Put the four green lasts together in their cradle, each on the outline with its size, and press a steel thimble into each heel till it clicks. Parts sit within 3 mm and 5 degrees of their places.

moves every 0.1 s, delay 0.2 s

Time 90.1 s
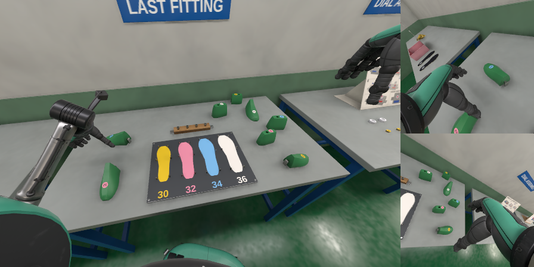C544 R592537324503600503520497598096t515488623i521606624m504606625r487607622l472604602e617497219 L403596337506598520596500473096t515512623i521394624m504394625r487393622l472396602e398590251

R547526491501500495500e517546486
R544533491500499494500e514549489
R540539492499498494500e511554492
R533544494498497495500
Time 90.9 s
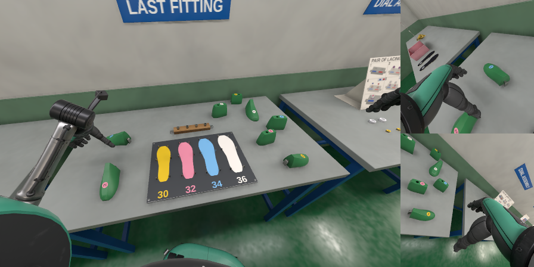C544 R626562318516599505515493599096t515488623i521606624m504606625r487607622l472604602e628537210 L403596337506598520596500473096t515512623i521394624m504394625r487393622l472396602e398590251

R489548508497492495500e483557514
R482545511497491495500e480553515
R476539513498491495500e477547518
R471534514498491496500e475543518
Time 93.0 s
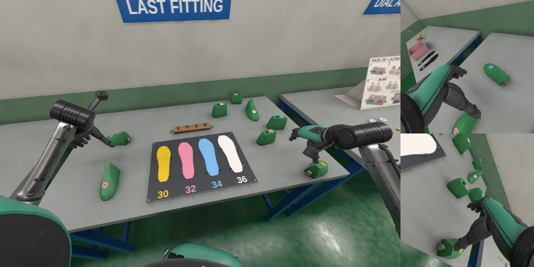C544 R600604332533594508476500597096t515491624i521603625m504604625r488604622l472603603e601592230 L403596337506598520596500473096t515512623i521394624m504394625r487393622l472396602e398590251

R532511475500489500500t500503500i500498500m500495500r500496500l501500500
R528513479500491500500m500495500l500499501
R519511486499494500500t500507501i500497500m500497500l500497502
R509507493t500518501i500491501m500495500
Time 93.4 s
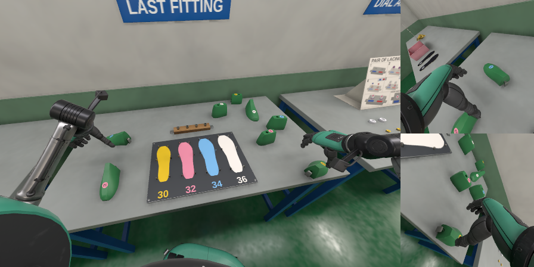C544 R610605325532594512465500594084t515498625i521596626m504598625r488598622l472599605e605589219 L403596337506598520596500473096t515512623i521394624m504394625r487393622l472396602e398590251

Rt500501500i500499500m500499500
R501500500500500500500t500494499i500502499
hold
hold
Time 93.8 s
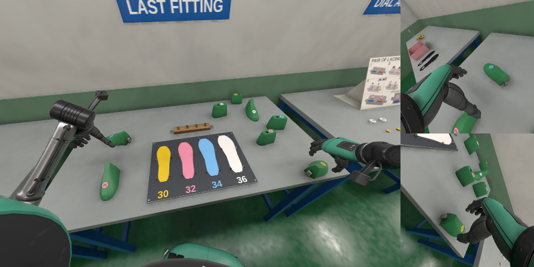C544 R615608321531594513460500591066t515510626i521589626m504593625r488595622l472596607e606588215 L403596337506598520596500473096t515512623i521394624m504394625r487393622l472396602e398590251

R499504500t500501499i500497500m500497500r500497500l500501500
R499508500t500504500i500494500m500495500r500495500l500499501
R499514500t500504500i500494500m500495500r500495500l500498501
R500518500t500505500i500494500m500495500r500495500l500496502
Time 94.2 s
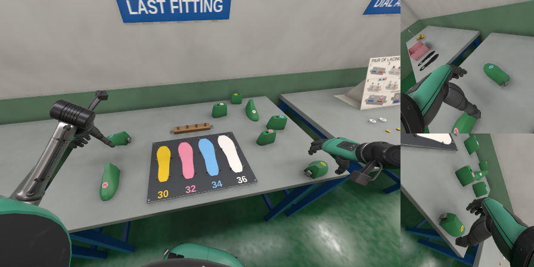C544 R615608321531594514459500591079t515500625i521594625m504594625r488595622l472596607e606588215 L403596337506598520596500473096t515512623i521394624m504394625r487393622l472396602e398590251

R500521500t500504500i500494500m500495500r500495500
R500521500t500504500i500494500m500495500r500495500l500496501
R499517500t500504500i500494500m500495500r500495500l500497501e493506498
R500511500t500504500i500495500m500495500r500495500l500493501
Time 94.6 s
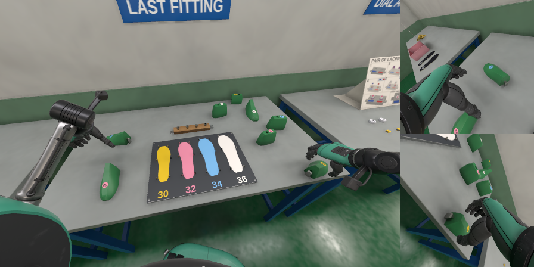C544 R615616321531594513459500591065t515506624i521585625m504587625r488587622l472593608e605590213 L403596337506598520596500473096t515512623i521394624m504394625r487393622l472396602e398590251

R500505500t500504500i500495500m500495500r500495500l500493501
Rt500504500i500495500m500495500r500495500
Rt500504500i500495500m500495500r500495500l500496500
Rt500504500i500496500m500495500r500495500l500496500
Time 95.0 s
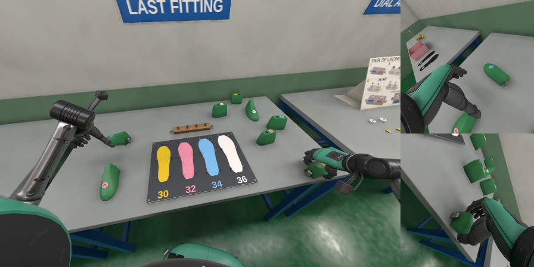C544 R615621321531594513459500591054t515511624i521578625m504580625r488581622l472585609e603591212 L403596337506598520596500473096t515512623i521394624m504394625r487393622l472396602e398590251

Rt500504500i500496500m500495500r500495500
Rt500504500i500496500m500495500r500495500l500496500
Rt499500500i500501500m500495500r500495500l500496500
Rt500505500i500498500m500499500r500495500l500495500
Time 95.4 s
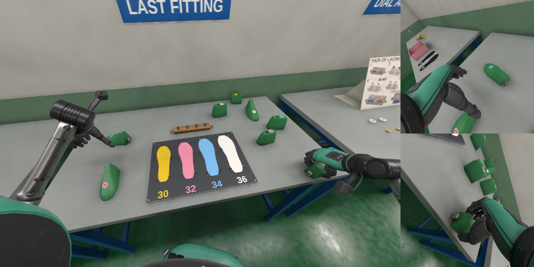C544 R615621321531594513459500591044t515515624i521574625m504574625r488575622l472580610e603591212 L403596337506598520596500473096t515512623i521394624m504394625r487393622l472396602e398590251

Rt501517498i500492499m500497499r500496500l500492500
Rt502529494i500486497m500494498
Rt502530492i500485496m500492497
Rt502531491i499482495m500489496r500499500
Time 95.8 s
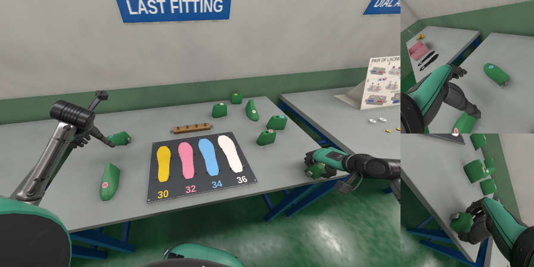C544 R615621321531594514459500591042t515516625i521573625m504573626r488569622l472574610e603591212 L403596337506598520596500473096t515512623i521394624m504394625r487393622l472396602e398590251

Ri499481495m500488496r500496500l500497500
Rr500496499
Rr500495499
R500495500
R499489500
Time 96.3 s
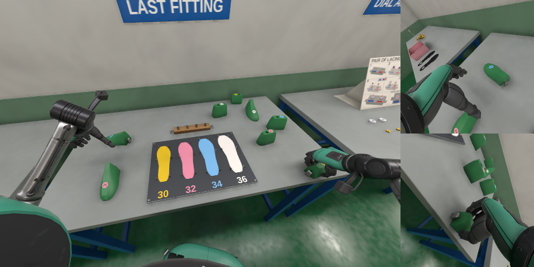C544 R615621321531594514459500591039t515519624i521573625m504573625r488568622l472568610e603591212 L403596337506598520596500473096t515512623i521394624m504394625r487393622l472396602e398590251

R495478500500499500500
R488470501500497500500
R474470502500493500500
R458476503500490500500
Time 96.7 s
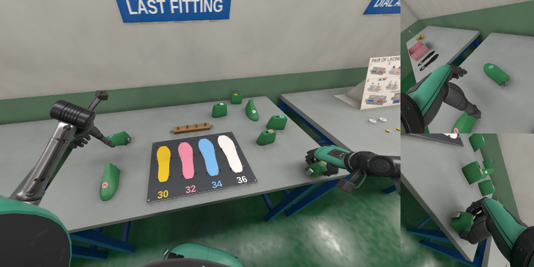C544 R614617321531594513459500591039t516519624i521573625m504572625r487566622l472567610e604590213 L403596337506598520596500473096t515512623i521394624m504394625r487393622l472396602e398590251

R446485504501487500500
R440493505501485500500e493507514
R438498505500485500500
R437499506500485500500
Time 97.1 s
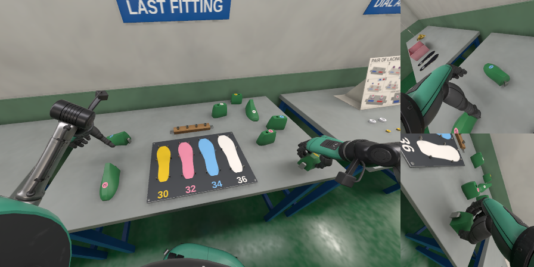C544 R598607323529594518447500585038t516519624i521573625m504572625r487566622l472567610e605589217 L403596337506598520596500473096t515512623i521394624m504394625r487393622l472396602e398590251

R437499505501485500500
R437499505501484500500
R437499505501484500500e482509525
R437498505501484500500e478509527
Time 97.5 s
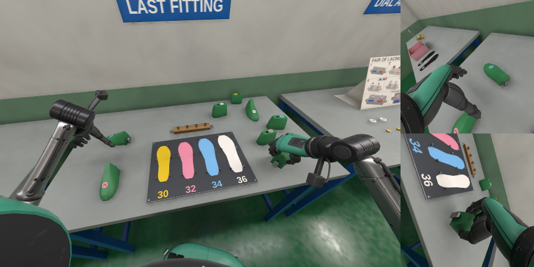C544 R572606325525594524430500572038t516519624i521573625m504572625r487566622l472567610e601592225 L403596337506598520596500473096t515512623i521394624m504394625r487393622l472396602e398590251

R437499505501485501500e477508528
R438499505501485500500e476506529
R438499505500484500500
R437498506501484500500
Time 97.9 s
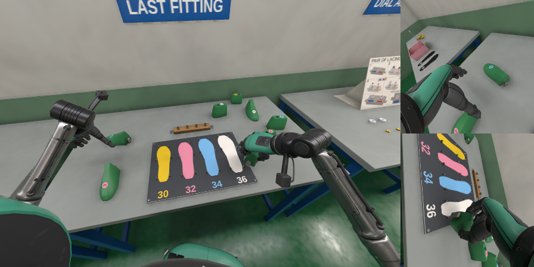C544 R546606328520593530416500554038t516519624i521573625m504572625r487566622l472567610e593596236 L403596337506598520596500473096t515512623i521394624m504394625r487393622l472396602e398590251

R437499506501485501500
R437499505501485501500
R438499505501484501500
R437498505501484501500t500530491i499480495m501490497e476488532
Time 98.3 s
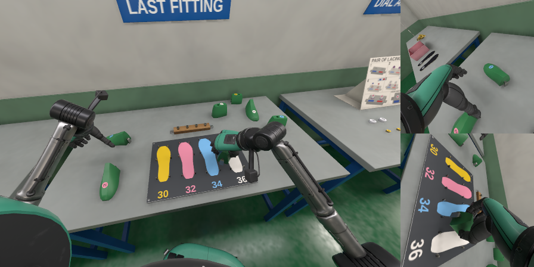C544 R520606330513593534406500535038t516519624i521573625m504572625r487566622l472567610e582597249 L403596337506598520596500473096t515512623i521394624m504394625r487393622l472396602e398590251

R437498505501485501500e482479537
R438499506501485501500e476479534
R439500506501485501500e464484527
R439499505501485501500e459484523
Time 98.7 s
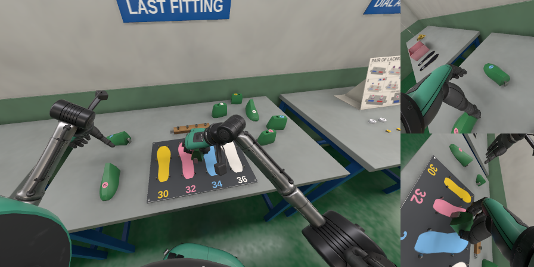C544 R493606333505593537401500513038t515519624i521573626m504572625r487566622l472567610e572592263 L403596337506598520596500473096t515512623i521394624m504394625r487393622l472396602e398590251

R442498504500486501500e467477525
R450499504500487501500e476470525
R467502504501491501500e485477518
R482504503e492487509
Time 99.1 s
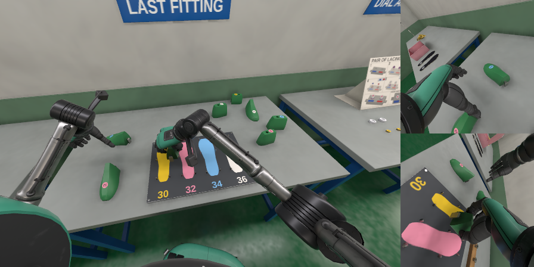C544 R471606335498592538400500494038t515519624i521572626m504572625r487566622l472567610e557584274 L403596337506598520596500473096t515512623i521394624m504394625r487393622l472396602e398590251

R493506501500499502500e499495504
R498505500e502497502
R501504500e503499501
hold
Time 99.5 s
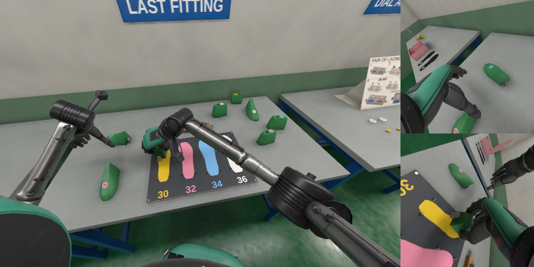C544 R458607336494592538401500484038t515519624i521572626m504572625r487566622l472567610e552576279 L403596337506598520596500473096t515512623i521394624m504394625r487393622l472396602e398590251

R500500500
hold
R500500500
R501504500
R502509499501499501500e505500500
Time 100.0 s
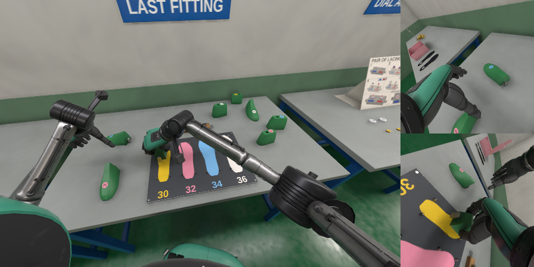C544 R458609336493592538401499484038t515519624i521572626m504572625r487566622l472567610e553576279 L403596337506598520596500473096t515512623i521394624m504394625r487393622l472396602e398590251

R503512499e508499501
R503512499e508499501
R502512499501500500500e505499501
R500509500e504498501
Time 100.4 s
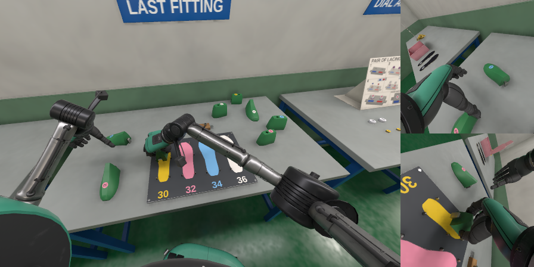C544 R459612336492592539402498483038t515519624i521572626m504572625r487566622l472567610e555576279 L403596337506598520596500473096t515512623i521394624m504394625r487393622l472396602e398590251

R500508500e502497502
R500508500e502497502
R500506500e502496502
R501505500e502496502
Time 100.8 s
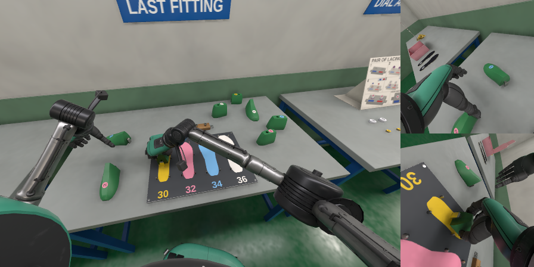C544 R459617336492592539402499483038t515519624i521572626m504572625r487566622l472567610e557576280 L403596337506598520596500473096t515512623i521394624m504394625r487393622l472396602e398590251

Re502497501
R500501499
hold
hold
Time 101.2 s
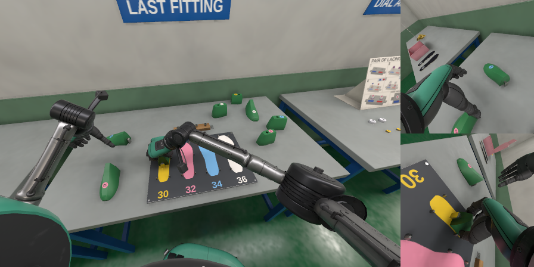C544 R459619336492592539402499483038t515519624i521572626m504572625r487566622l472567610e557574281 L403596337506598520596500473096t515512623i521394624m504394625r487393622l472396602e398590251

R500500500t500516497i500490498m500495499r500499500 L500503499t500496501i500505501m500505500r500505500l500503502
Rt501500500i500501500m500499500r501500500 L501507499
Rt500499500m500501500r500501500l500501500 L501510499m500505500r500505500l500503502
Rt500499500i500502500m500502500r500502500l500502500 L501509500t500495501i500502500m500500501
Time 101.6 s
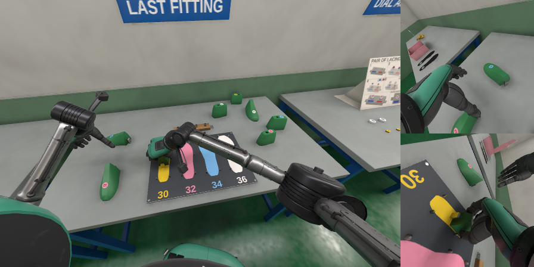C544 R459619336492592539402499483039t515518624i521573626m504572625r487566622l472567610e557574281 L403597337506598520596500473096t515510624i521398625m504396625r488396622l472397603e398590251

Rt500499500i500502500m500502500r500503500l500503500 L501506500t500499500i500501500m500501500
R500499500t500498500i500503500m500503500r500504500l500504500 L501502500499500500500
R500494500t500493500i500507500m500508500r500511500l500512500 Li500499500
R500487500t500489500i500512500m500513500r500518500l500519500e504490507
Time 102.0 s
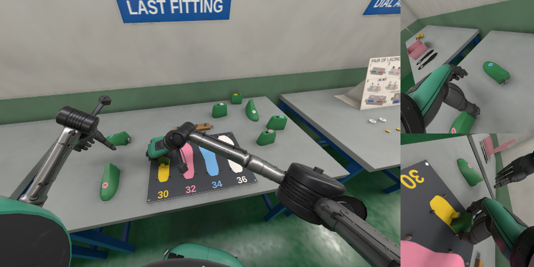C544 R459619336492592539402499483044t515516625i521575626m504574625r487567622l472569610e557574281 L403600337506598520596500473091t515506625i521401625m504398626r488399622l472399604e399591249

R501477500t500487500i500515500m500516500r500516501l500520498e507481511 L500500499
R503468499499501500500t500489500i500512500m500513500r500515500l501514497e509480510
R513464498498506500500r500510500l501507497
R526468497497511500500r500507499
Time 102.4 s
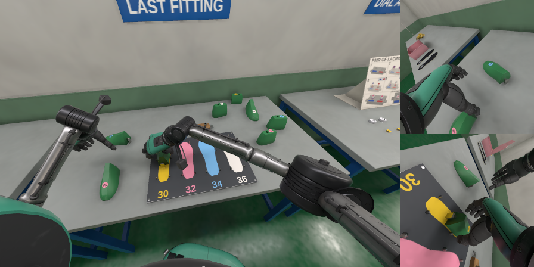C544 R459612336492591540402499483071t515504625i521590626m504589626r487586622l472591609e559570283 L403600337506598519596500473092t515507624i521399625m504400625r488399622l472399604e399591249

R542477495496518500500
R555486493494523500500
R563495492493526500500l500499501e546509481
R565498492493527500500
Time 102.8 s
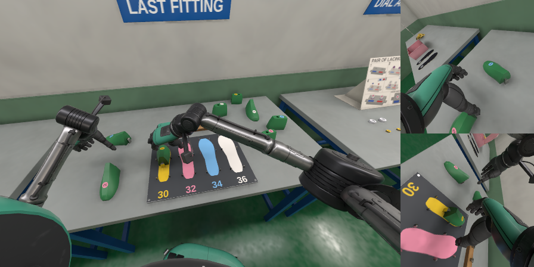C544 R472601334499593536400498502080t515499625i521594626m504594626r487595622l473596606e569566284 L404600337506598519596500473092t515507624i521399625m504400625r488399622l472399604e399591249

R565500492493528501500l500499500
R565501493493528501500l500501500
R566501493493528502500
R566501492493528503500
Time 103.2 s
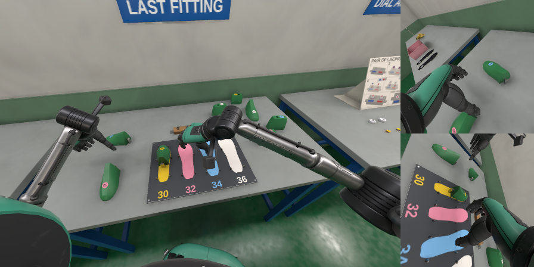C544 R499600330509596526408498540080t515499625i521594626m504594626r487595621l473594607e588569274 L403600337506598519596500473092t515507624i521399625m504400625r488399622l472399604e399591249

R566501492494528503500
R566500492494528504500
R567500493495527504500e535487460
R567501493495527505500
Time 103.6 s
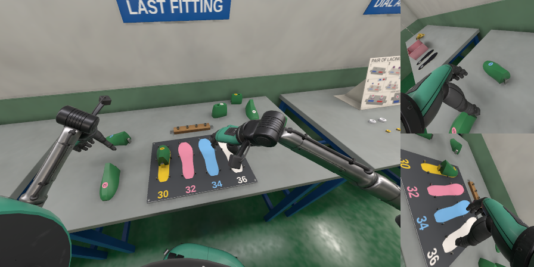C544 R526600327512598513431499572080t515499625i521594626m504594626r487595621l472596607e605569260 L403600337506598519596500473092t515507624i521399625m504400625r488399622l472399604e399591249

R567501492496528505500
R567501491496528505500
R564500492497526505500
R559500493498524506500
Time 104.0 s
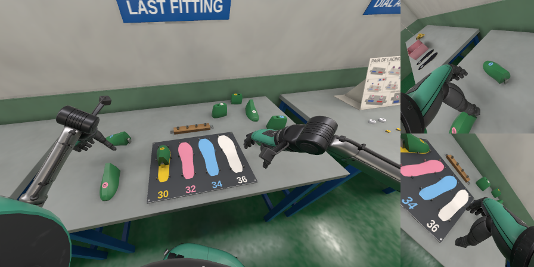C544 R550600323508600504460500591080t515499625i521594626m504594626r487595621l472596607e618563242 L403600337506598519596500473092t515507624i521399625m504400625r488399622l472399604e399591249

R545500494499519504500
R530500496499512502500
R514500498499506501500
R505500500
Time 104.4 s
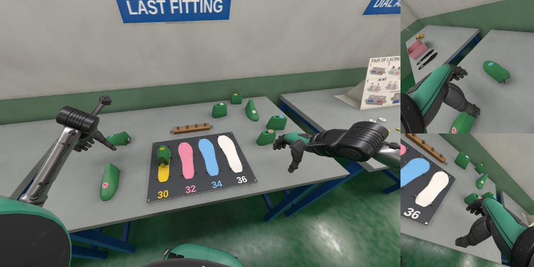C544 R575600320500600500494500600080t515499625i521594626m504594626r487595621l472596607e625554227 L403600337506598519596500473092t515507624i521399625m504400625r488399622l472399604e399591249

hold
R500499500
B500499501
B504493509
B510482523
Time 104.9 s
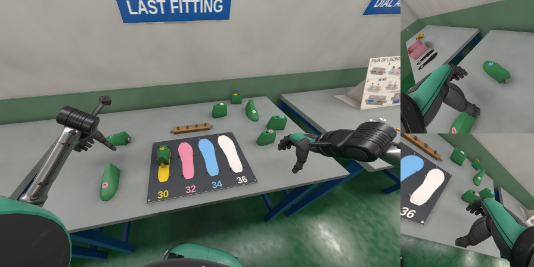C544 R577600319499600499498501600080t515499625i521594626m504594626r487595621l472596607e626553225 L403600337506598519596500473092t515507624i521399625m504400625r488399622l472399604e399591249

L502499501500500500500 B518469539
B525459552
B530452562
B533448567
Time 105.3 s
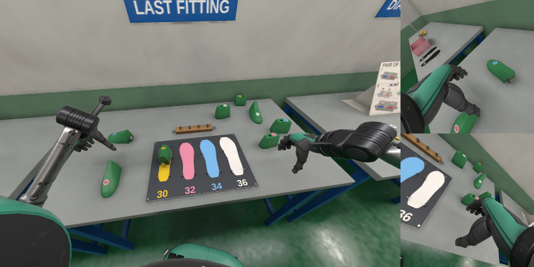C544 R578600320500600499498501600080t515499625i521594626m504594626r487595621l472596607e628553225 L404600337506598520596499473092t515507624i521399625m504400625r488399622l472399604e401591250

B533448567
B530452562
B525459553
B518469540
